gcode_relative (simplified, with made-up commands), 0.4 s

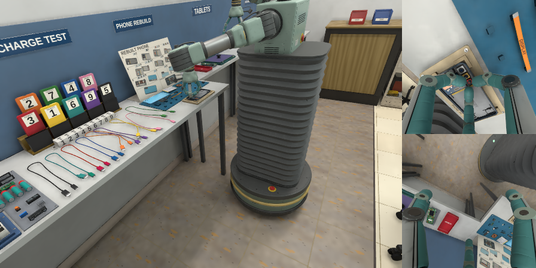R 380 -246 1082, 0 0 -100, 0 100 0, 142, tips 0 -82 147, 71 41 147, -71 41 147. L 422 256 818, 0 0 -100, 100 -1 0, 13, tips 0 15 133, 12 -7 133, -12 -7 133. Base. Camera -298 1200 1310, 49 -68 -54, -84 -54 -8

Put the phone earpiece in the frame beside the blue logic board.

T2 G91 G1 X-0.1 Y0.4 Z13.9 A0.0 B0.0 C0.0 S13.5
